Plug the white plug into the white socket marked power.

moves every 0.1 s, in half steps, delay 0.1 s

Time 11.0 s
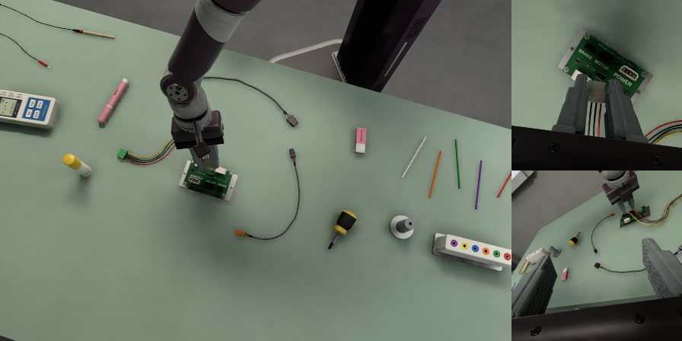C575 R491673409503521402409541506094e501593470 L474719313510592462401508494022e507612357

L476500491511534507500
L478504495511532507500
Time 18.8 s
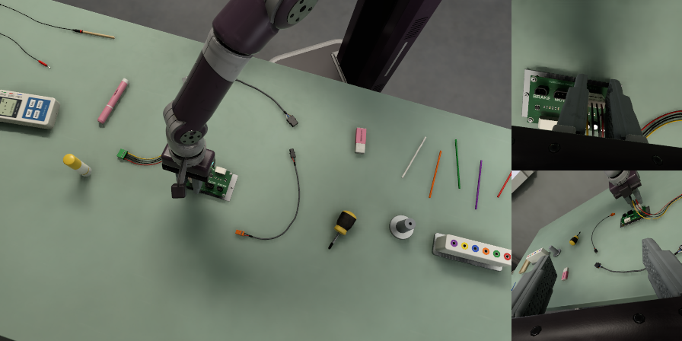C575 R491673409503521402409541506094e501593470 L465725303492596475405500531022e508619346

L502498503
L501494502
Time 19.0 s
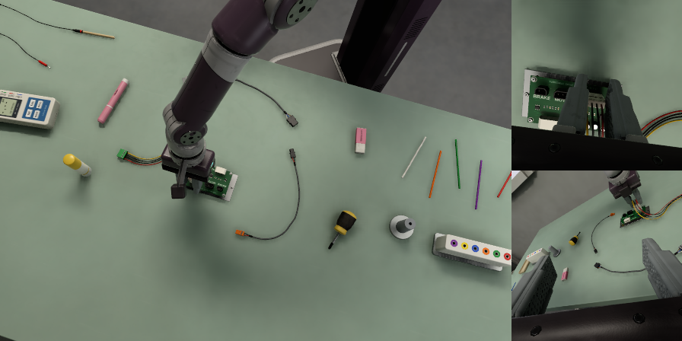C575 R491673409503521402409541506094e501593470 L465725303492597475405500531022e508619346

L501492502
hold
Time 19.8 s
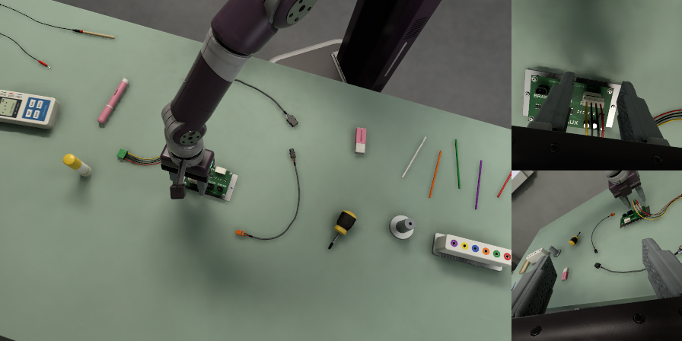C575 R491673409503521402409541506094e501593470 L465724303492597475405500531052e508618346

L503464508500500500506
L506450510
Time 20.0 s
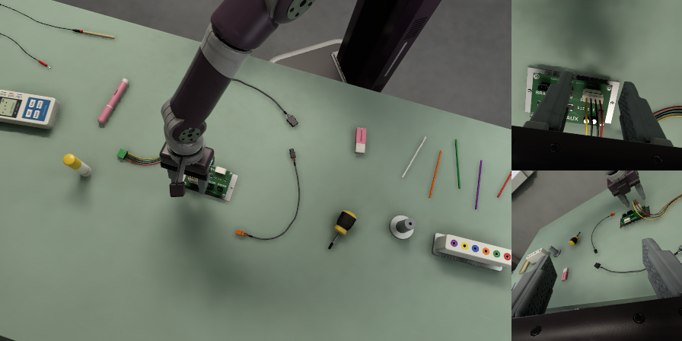C575 R491673409503521402409541506094e501593470 L465720303492597475405500531058e509614347

L505440511500500500506
L506436513
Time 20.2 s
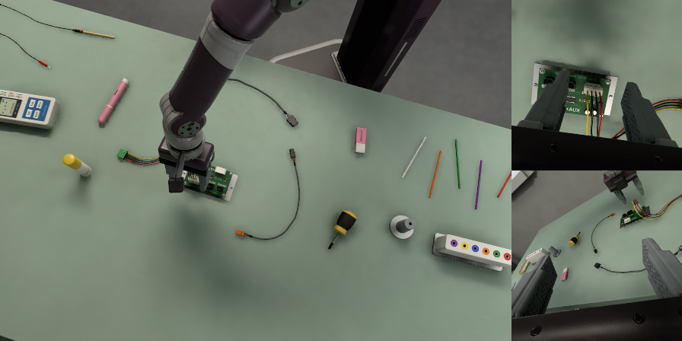C575 R491673409503521402409541506094e501593470 L465715304492597475405500531064e509611347

L505436511
L504450510
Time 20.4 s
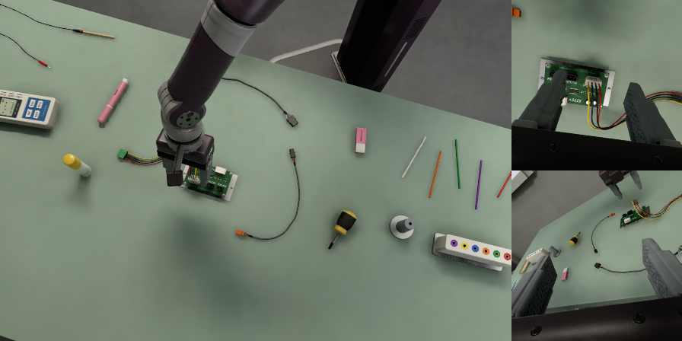C575 R491673409503521402409541506094e501593470 L466708305492596475405500531064e510605349

L503468508
L502484503
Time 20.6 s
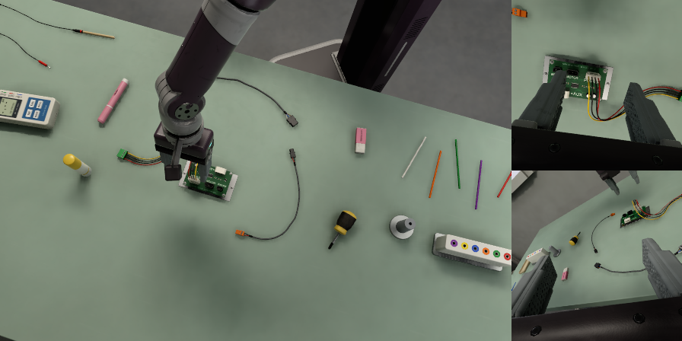C575 R491673409503521402409541506094e501593470 L466704306492597475405500531064e511600350

L501494502502500499503
hold
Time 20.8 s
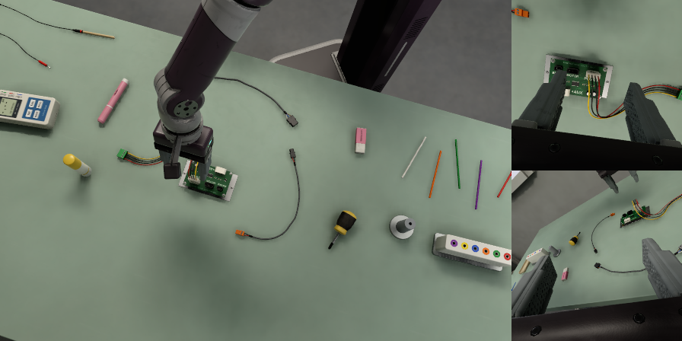C575 R491673409503521402409541506094e501593470 L466703306492597475405500531064e512599350

hold
hold
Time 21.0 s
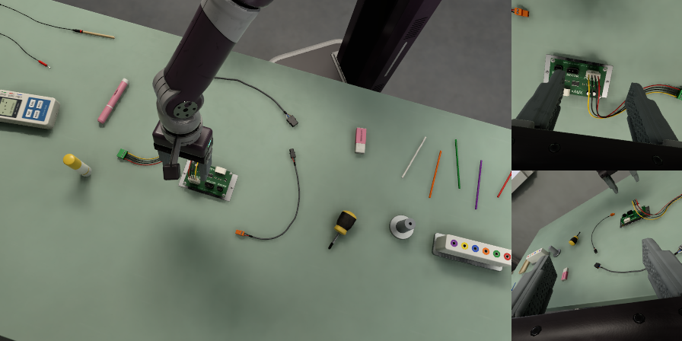C575 R491673409503521402409541506094e501593470 L466703306492597476405500531067e512599350

hold
hold
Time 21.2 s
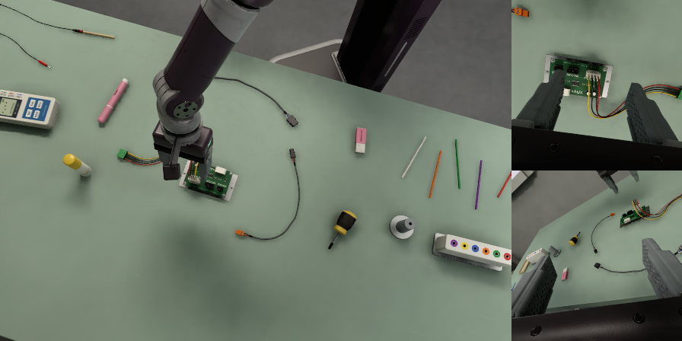C575 R491673409503521402409541506094e501593470 L466703306492597476405500531067e512599350

hold
hold
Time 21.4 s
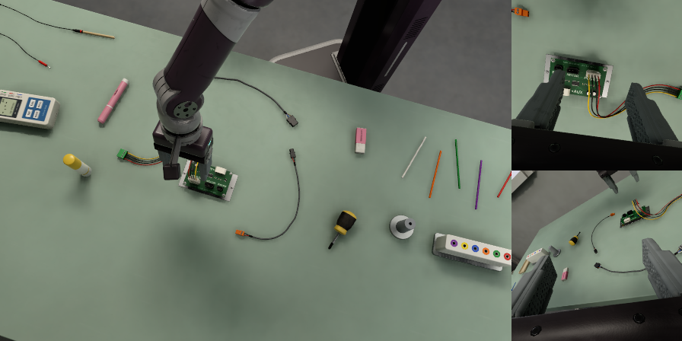C575 R491673409503521402409541506094e501593470 L466703306492597476405500531067e512599350

hold
hold
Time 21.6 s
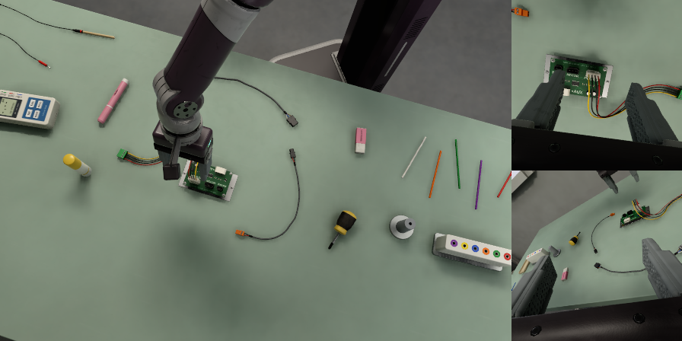C575 R491673409503521402409541506094e501593470 L466703306492597476405500531067e512599350

done
